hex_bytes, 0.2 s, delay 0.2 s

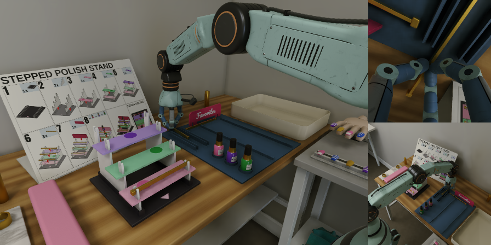R -47 373 818, 0 100 1, -80 1 -60, 0, tips 0 -9 145, 5 5 144, -5 5 144. Base. Camera 393, 0 40 92, 100 -1 0

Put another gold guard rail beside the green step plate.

8218226567ED816839ED88008008008008008007F380D80D800800800
